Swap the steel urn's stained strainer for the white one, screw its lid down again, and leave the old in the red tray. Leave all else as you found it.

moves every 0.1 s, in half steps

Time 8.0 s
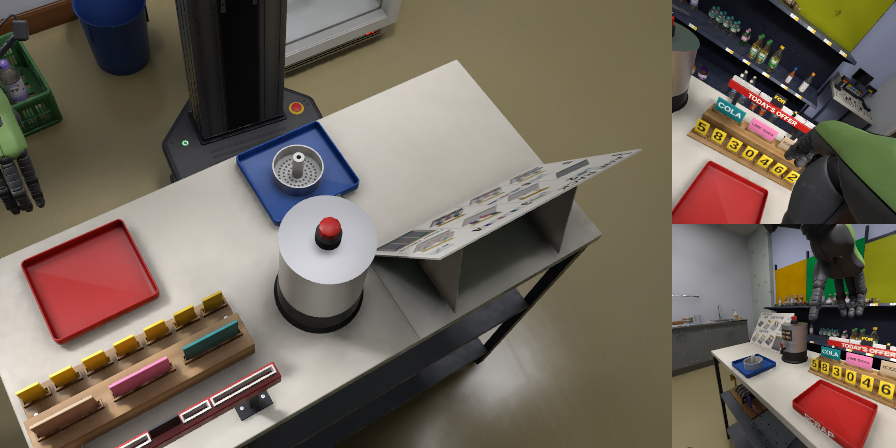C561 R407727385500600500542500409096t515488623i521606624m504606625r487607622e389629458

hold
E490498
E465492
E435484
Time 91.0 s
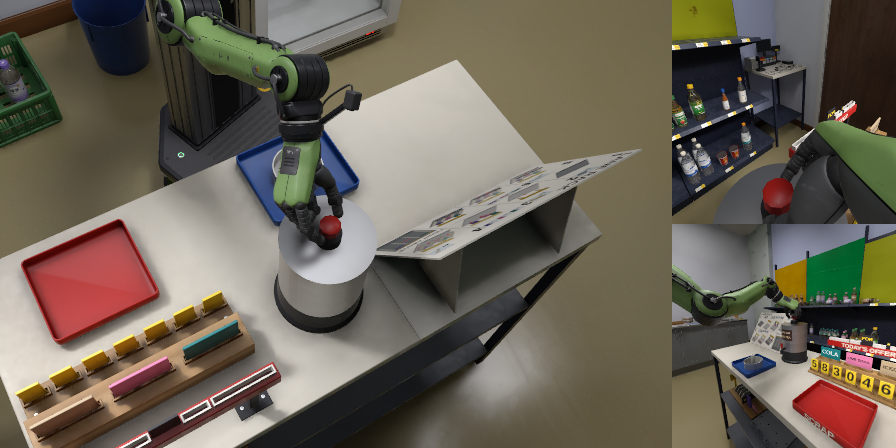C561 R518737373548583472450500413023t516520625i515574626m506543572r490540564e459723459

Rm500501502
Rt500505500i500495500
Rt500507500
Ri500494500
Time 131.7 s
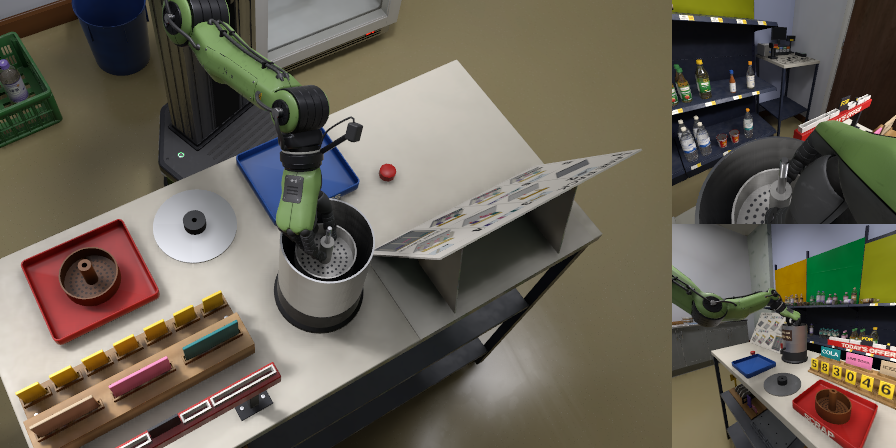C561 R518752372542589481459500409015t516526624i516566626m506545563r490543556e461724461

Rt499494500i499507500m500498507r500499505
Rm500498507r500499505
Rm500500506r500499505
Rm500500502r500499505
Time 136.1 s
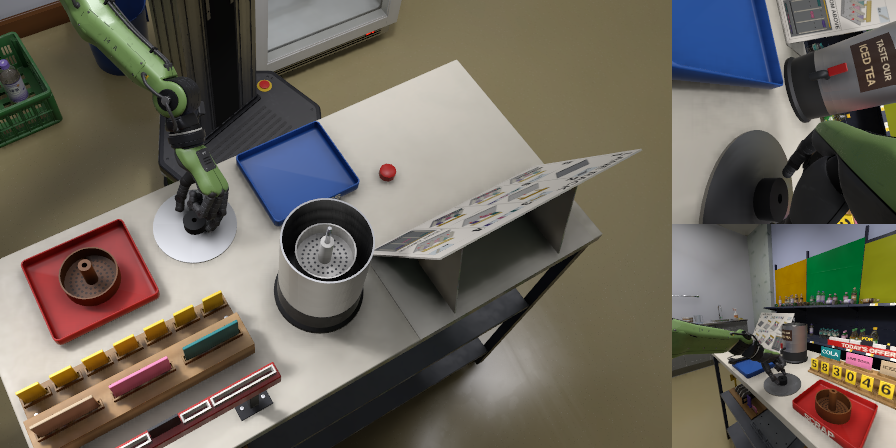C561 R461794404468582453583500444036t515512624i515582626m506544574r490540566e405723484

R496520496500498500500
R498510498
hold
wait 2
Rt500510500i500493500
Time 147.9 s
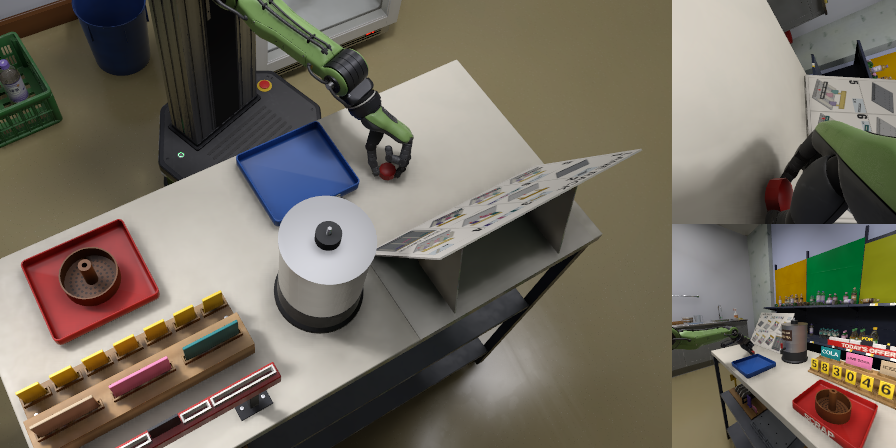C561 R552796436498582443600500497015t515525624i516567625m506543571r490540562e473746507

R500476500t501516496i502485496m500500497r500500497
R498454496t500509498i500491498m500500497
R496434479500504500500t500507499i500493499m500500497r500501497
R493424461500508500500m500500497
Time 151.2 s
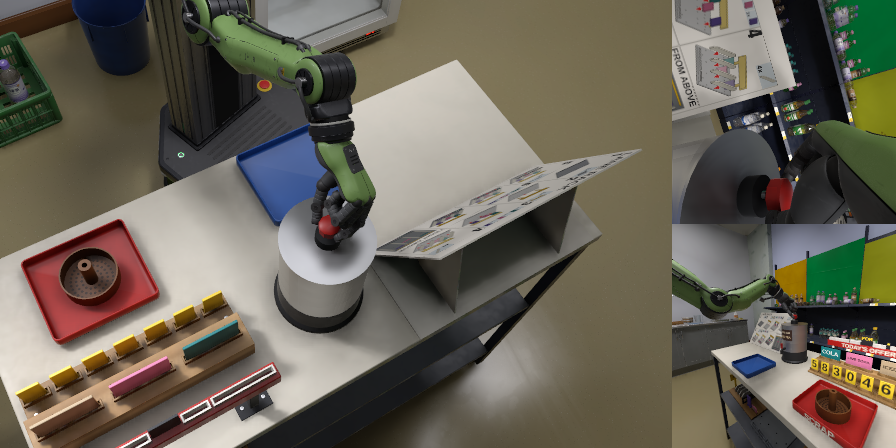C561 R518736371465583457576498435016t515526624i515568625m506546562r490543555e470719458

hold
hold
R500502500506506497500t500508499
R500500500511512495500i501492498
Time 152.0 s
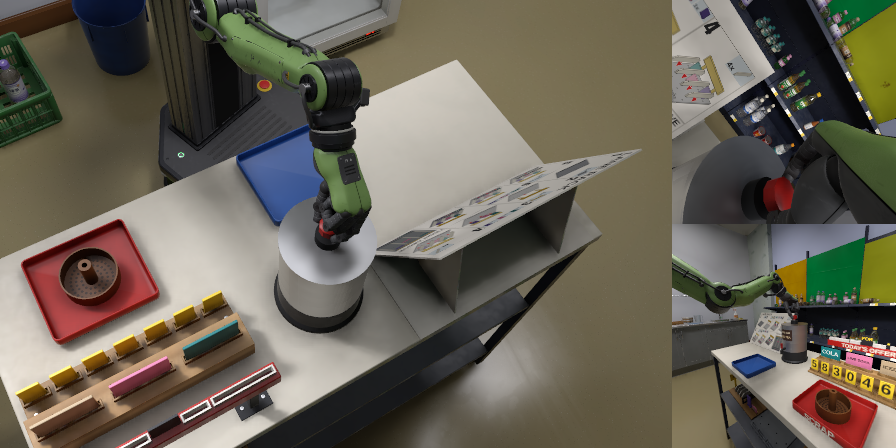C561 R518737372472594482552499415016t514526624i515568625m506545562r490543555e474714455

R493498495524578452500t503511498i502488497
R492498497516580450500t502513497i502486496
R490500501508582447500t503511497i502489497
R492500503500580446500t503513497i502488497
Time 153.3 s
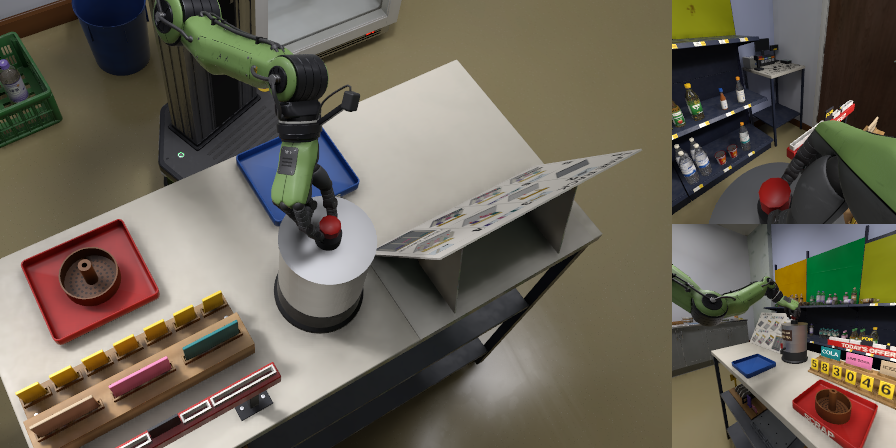C561 R517737373548583472449500414014t513527624i515566625m506545562r490543555e458723459

R513498495505490513500t501504499i500496499
R517496494514476534500t500499500i500501500
R519496490522456555500t500498500i500502500
R519496492520432569500t500497500i500502500
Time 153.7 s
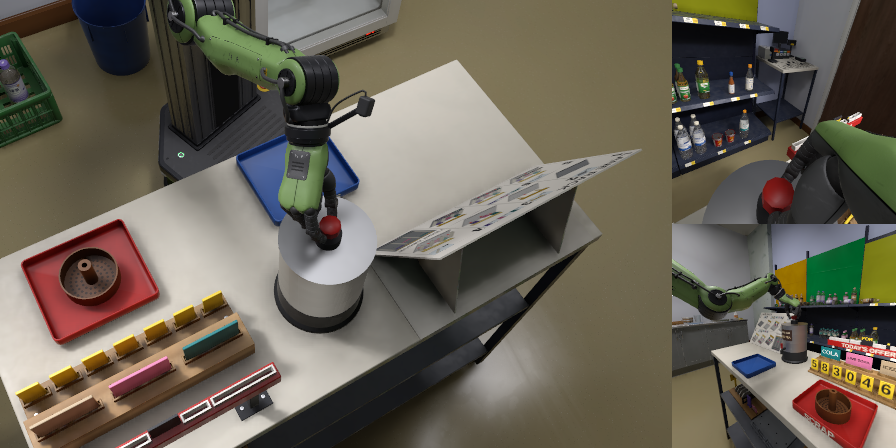C561 R518737372531594487465499407018t512525624i514569626m506545562r490543555e467717456

R517496496514414572500t501496500i501502500
R512498501502406569500t502495500i501504499m500499505r500498504
R507498505491404563500t502497501i500504500m500499506r500497506
R505500509477404562500i500502500m500500506r500498508
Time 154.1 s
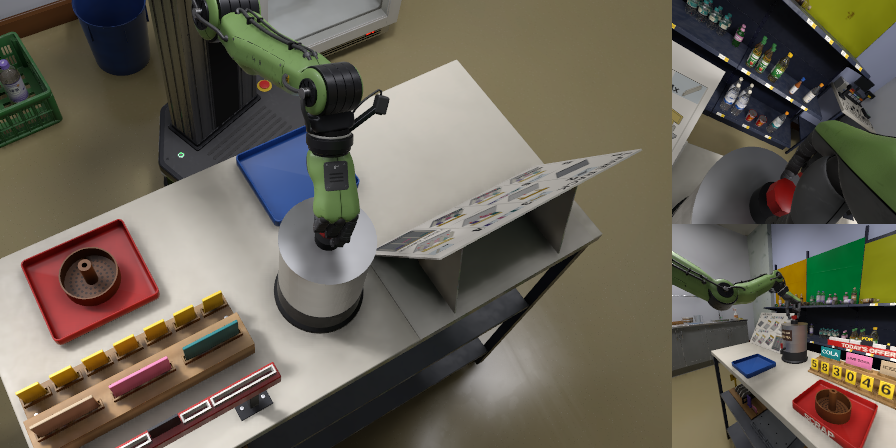C561 R519737372485599495530499405024t514520624i515573625m506544566r490541559e475711453

R507502509467406559500t501500500m500500506
R505506511457414553500m500499505r500500504
R503506510452426545500m500499504
R499506510454440535500m500500502
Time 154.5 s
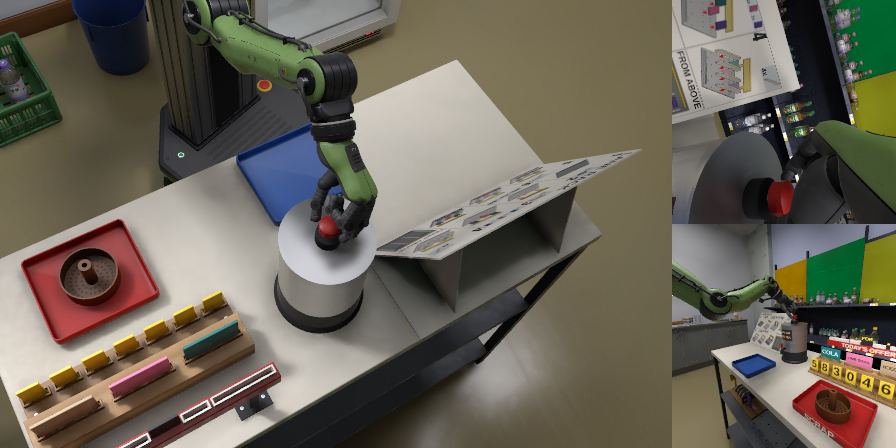C561 R519737373465580451581499441024t515520624i515574625m506544573r490540565e469721459

R497504508461456526500r500500501
R499504506476476513500m500500501
R502502502491492505500
hold
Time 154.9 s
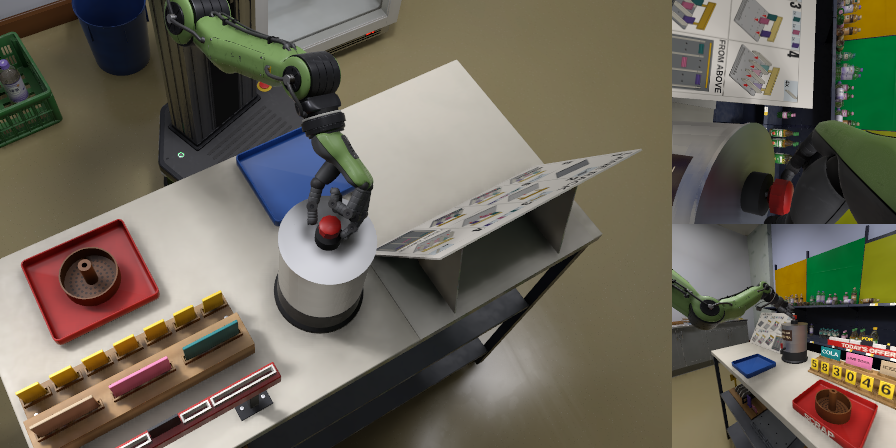C561 R519737373469564430592500460024t515520624i515574625m506544574r490540566e462726463

hold
hold
hold
Rt500505500i500495500
hold
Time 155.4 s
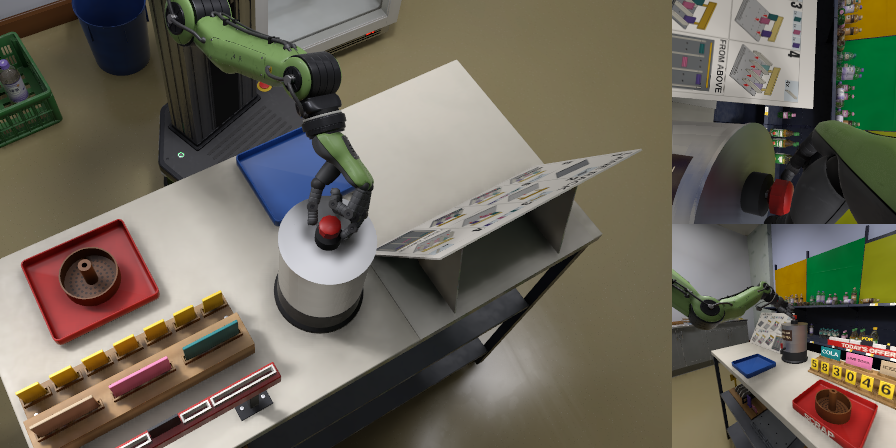C561 R519737373469564430591500460022t515521624i515573625m506543574r490540566e462726463

R502500500500500500500i500495500
Rt500504500i500499500
Rt500503499i500496499
Rt501509498i501490498m500500498r500500498
Rt501515496i502483496m500500497r500500497
Rt501516496i502483495m500500497r500500497
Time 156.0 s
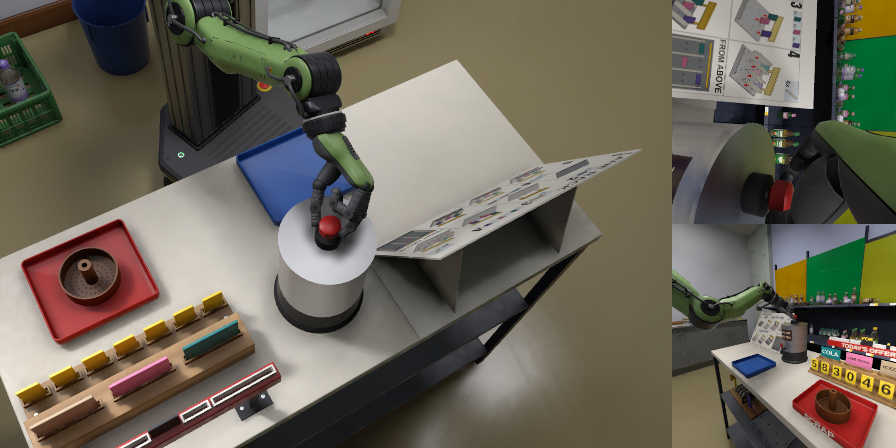C561 R519737373469564430591500460016t515525624i515568625m506544572r490540564e462726463

R500498498511512493500t501517496m500500497r500500497
R501496494528530483500i502484496m500500497r500500497
R501494492544552471500m500500497r500500497
R499494490553572458500m500500497r500501497
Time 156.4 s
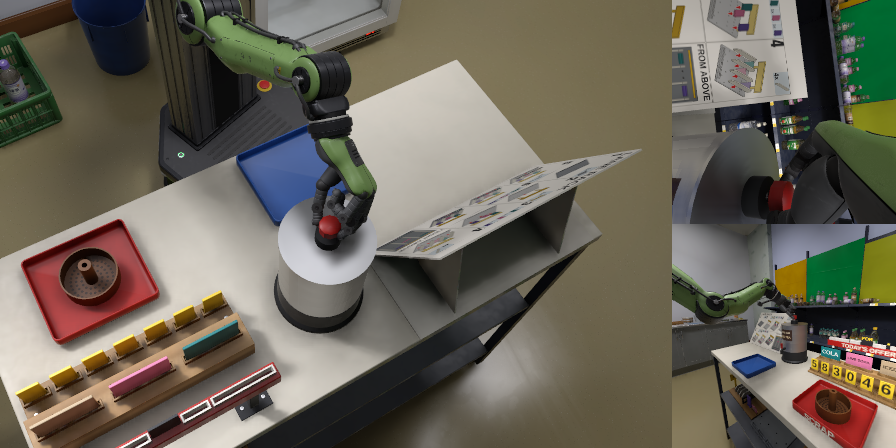C561 R519737372465579450581499442015t514526624i515568625m507544568r490540560e469721459

R495494487550586448500
R493496489539592442500t504516496m500500497r500501497
R491496493527594441500
R488498497515596437500
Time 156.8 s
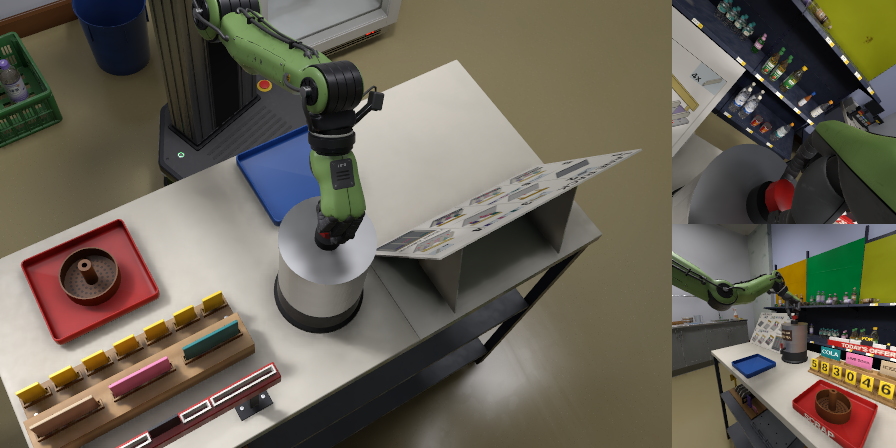C561 R519737372486599495528499404015t513526624i515568625m507544565r490542557e475711453

R490500501504596434500m500501498r500501499
R489502505492592429500
R489504507484576430500
R491506507477554435500
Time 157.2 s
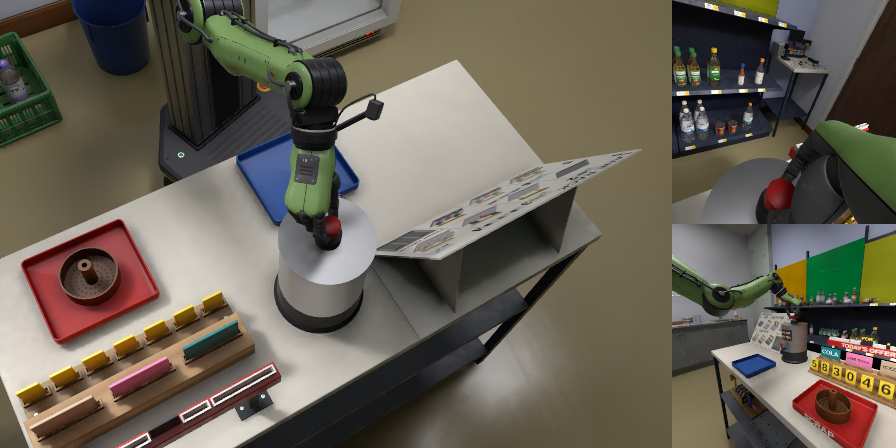C561 R518737372532594487463499407015t514527624i515568625m507545563r490543556e467717456

R493504507480532451500
R498502504489514475500
hold
hold
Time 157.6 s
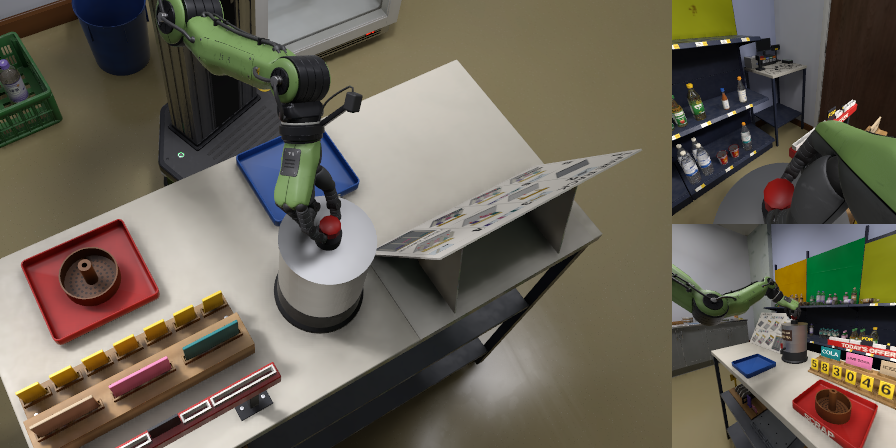C561 R518737372549583472450501413015t514527624i515568625m507545563r490543556e459723459

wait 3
R504500500
hold
hold
R504500500502498504500t502508498i501492498
R506498501505494513500t501500500i500499500
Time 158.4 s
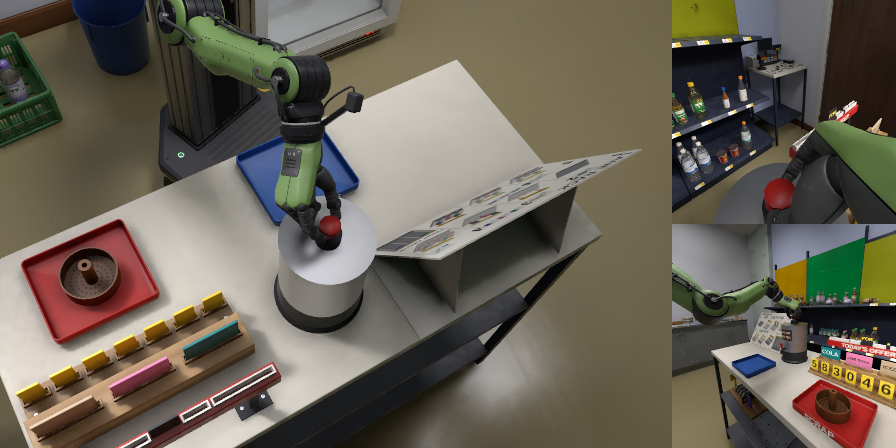C561 R518737372547584474451500413015t514526624i515569625m507545563r490543556e460722459

R508498497514478534500t500498500i500501500
R511496495522456557500t500497500i500502500
R513496495520434569500t499496500i500503500
R512498497512418570500i501503500
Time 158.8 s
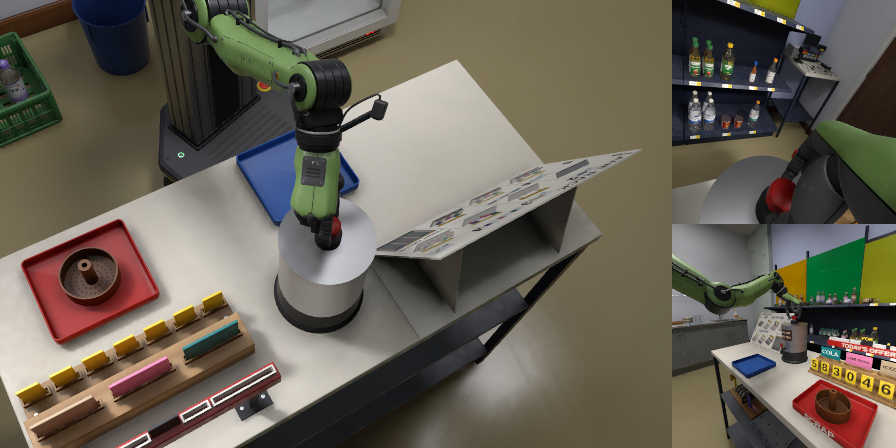C561 R519737372514599497486499401021t514523624i514573626m507545563r490543556e470715454

R510498501502408569500
R508498503490404565500t500498500m500499503r500499503
R507502507477404562500t501499500m500500506r500499505
R507504509467406559500t501499500m500500506r500499505
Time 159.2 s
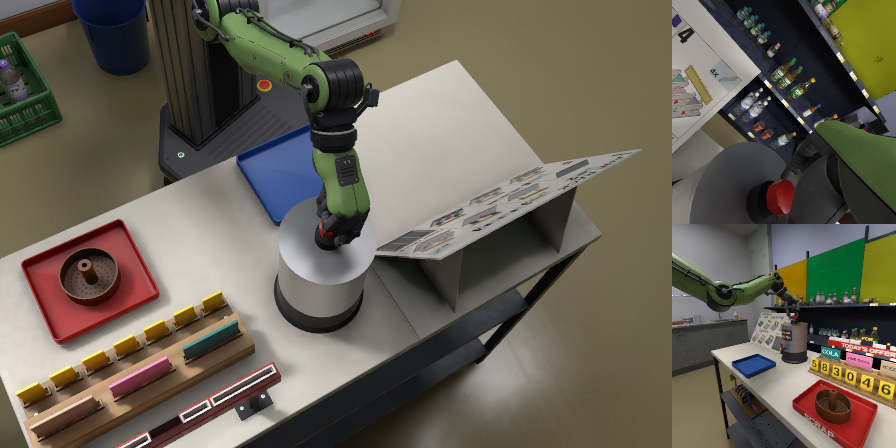C561 R519737372473594481554499416023t514521624i515574626m507544567r490542560e475713454

R503506510457414553500m500500506r500499506
R501506510452426545500m500499505r500499505
R499506510454440535500
R499504508461456526500m500500502
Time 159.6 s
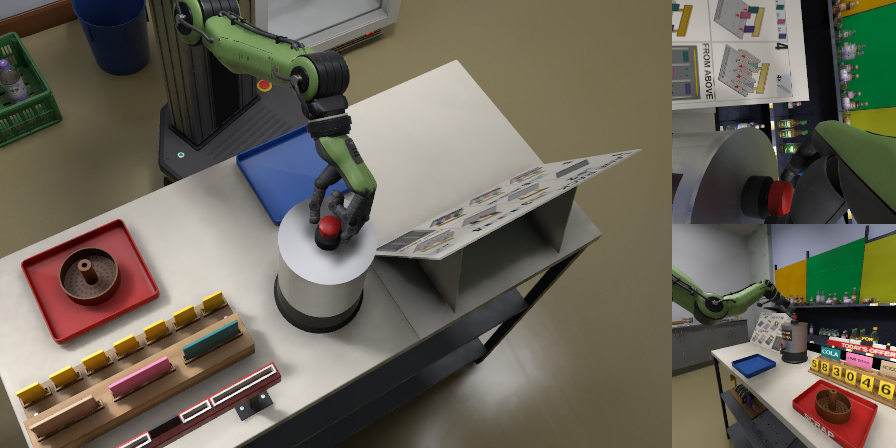C561 R519737373467570437588499453023t515521624i515574626m507543573r490540565e466724461

R499504506476476513500r500500501
R502502502491492505500
hold
hold
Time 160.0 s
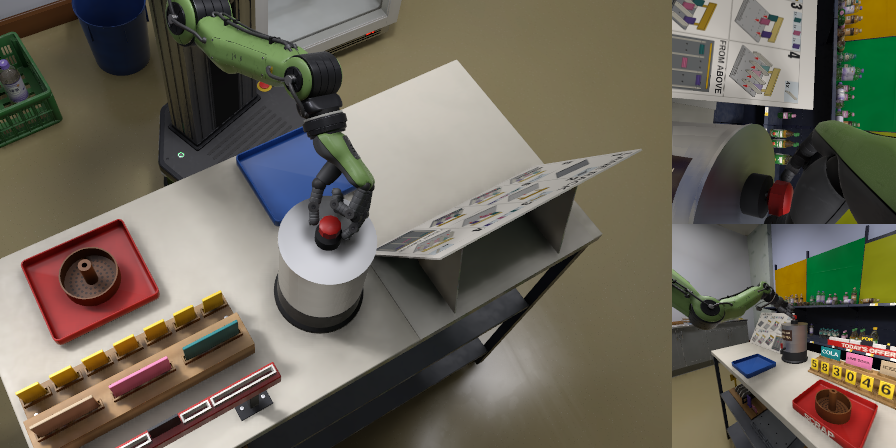C561 R519737373469564430592500460023t515521624i515574626m507544574r490540566e462726463

hold
hold
hold
R498500502
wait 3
Rt500504501i500494500
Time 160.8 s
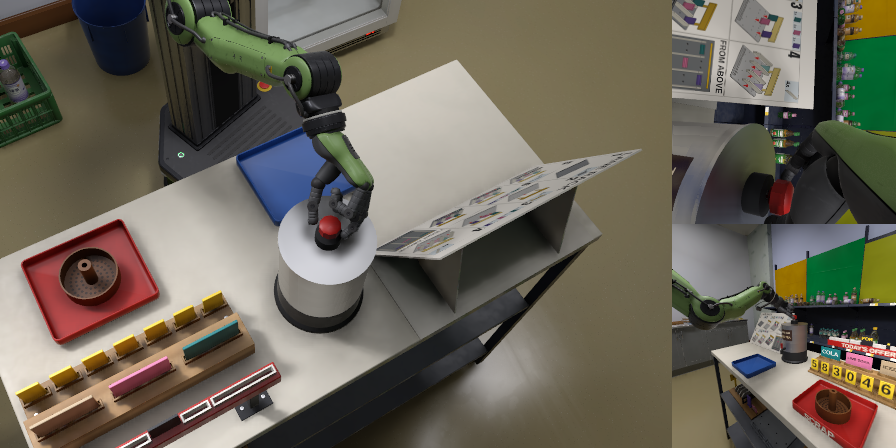C561 R519737373469564430591500459023t515521624i515574626m507544574r490540566e462726463

hold
Rt500505500i500494500
Rt500502499i500497499
Rt501506498i501493498m500500499r500500499
Rt501512497i502487497m500500497r500500497
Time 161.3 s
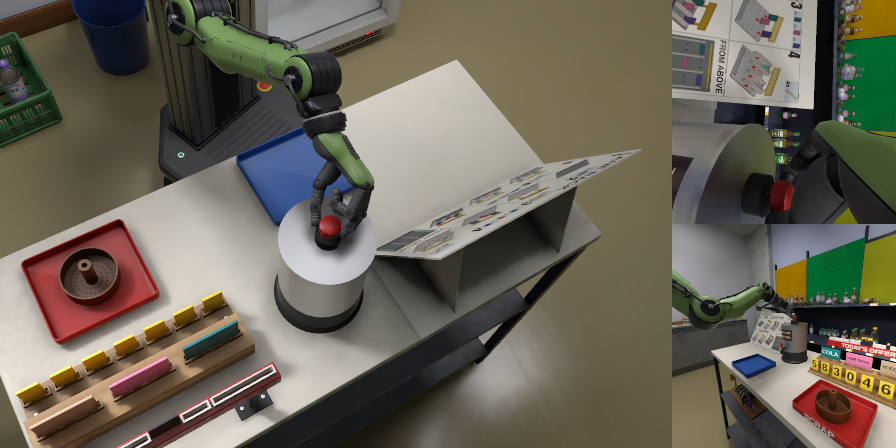C561 R519737373469564430591500459016t515525624i515569625m507544574r490540566e462726463

Rt501516496i502482495
Rm500500497r500500497
R500498500511510493500t501515496m500500497r500500497
R500494496528530483500m500500497
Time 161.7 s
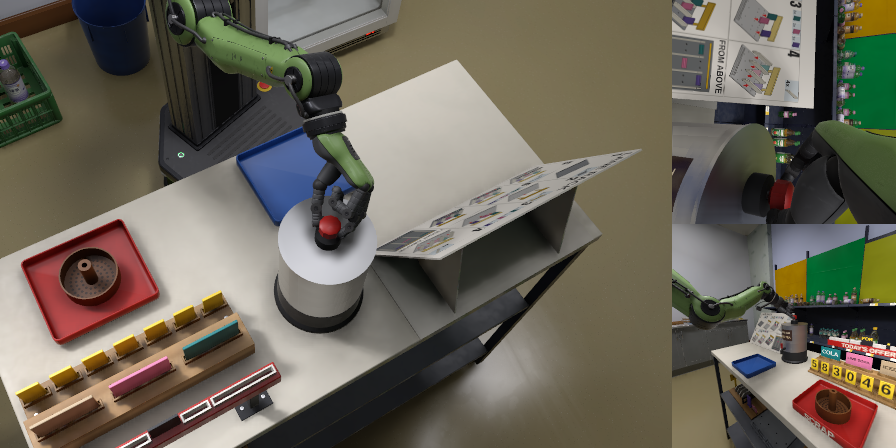C561 R519737373468567433590500457014t515527624i515568625m507544570r490541562e463726463

R501492492544552469500m500500497r500500497
R499492490553572458500
R497492490550586448500m500500497r500501497
R493494491539592442500
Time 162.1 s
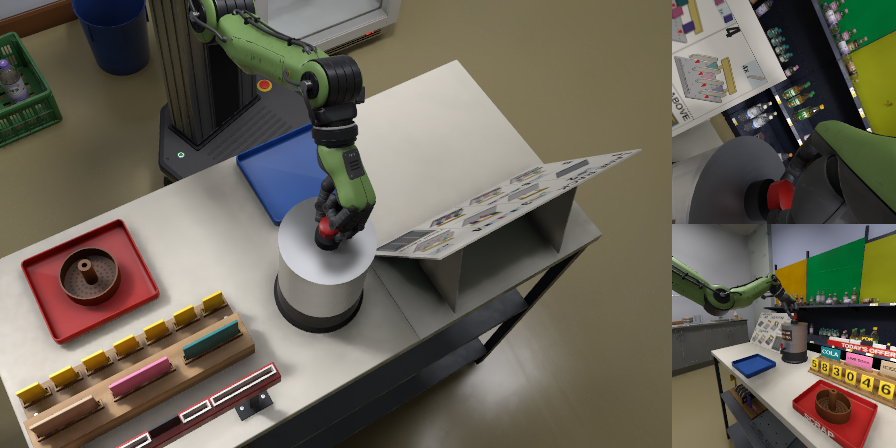C561 R519737372470593477559499419014t513527624i515568625m507544566r490541559e474715455

R491496495527594441500t504515496m500500497r500501498
R488498499515596437500
R488500503504596434500
R487502507492592429500m500501499r500501499
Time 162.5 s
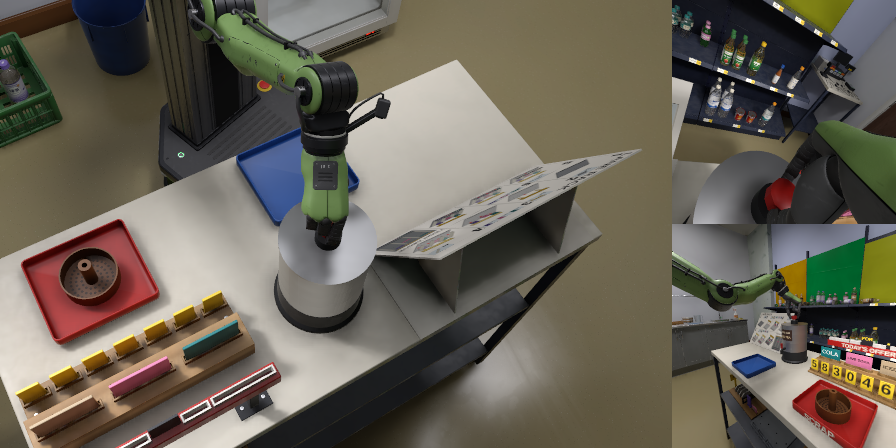C561 R519737372509600498492499400014t514527624i515568625m507544563r490542557e472713453

R489504509484576430500
R491504509477554435500
R493504507480532451500
R497502506489514477500
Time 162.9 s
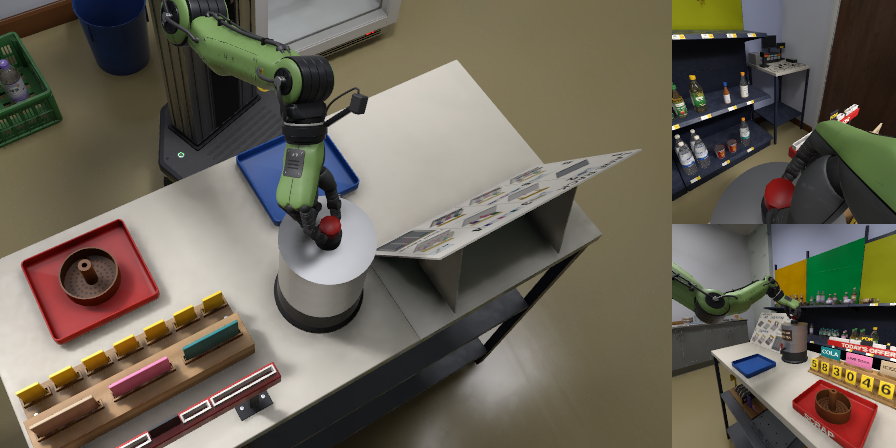C561 R518737372546585474452500413014t515527624i515568625m507545563r490543556e460722459

hold
hold
R502498502500500500500
R502498502500498502500t500508498i501491498
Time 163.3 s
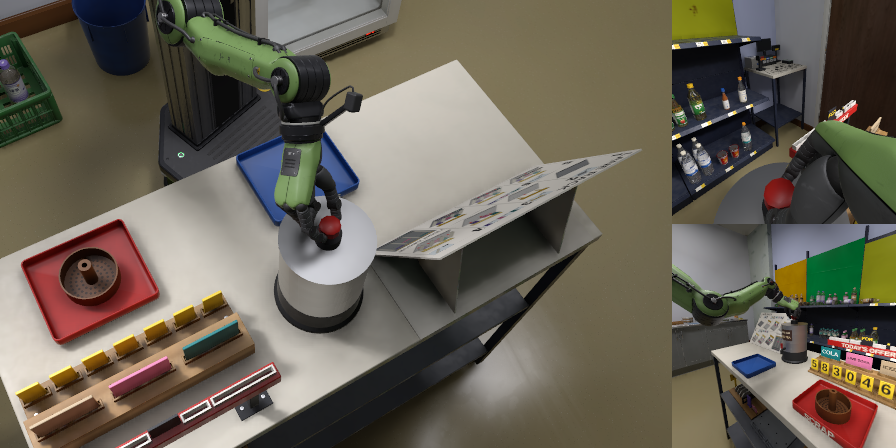C561 R518737372548583473450500413015t515527624i515568625m507545563r490543556e459723459

R502498502503496506500t500501500i500499500
R506498499509486523500t500498500i500501500
R509496495521468547500t500497500i500502500
R511496495523446563500t500496500i500503500
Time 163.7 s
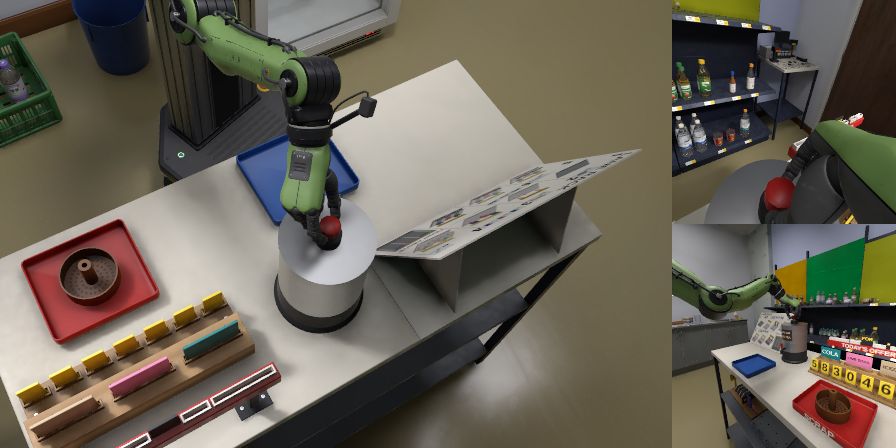C561 R518737372530594488465499406019t515524624i514571625m507545563r490543556e465719457

R513496495518426569500
R512498499506412569500i500502500
R510498503494404566500
R505500505483402562500t500499500m500499504r500499503
